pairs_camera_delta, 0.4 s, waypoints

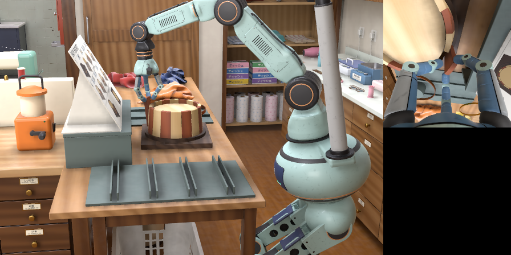R -164 -116 1965, 7 96 27, -95 -1 30, 30, tips 0 -18 143, 24 9 145, -23 10 146. Base. Camera 633, 0 -95 -30

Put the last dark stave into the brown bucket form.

position x=+7 y=+3 z=-2 rotation rx=+0.4 ry=+0.1 rz=+2.4 grip=-15 thumb thumb_x=+0 thumb_y=+0 thumb_z=+0 index index_x=-11 index_y=-2 index_z=-4 middle middle_x=+11 middle_y=-2 middle_z=-4 | base forward=+0 left=+0 turn_left=+0.0
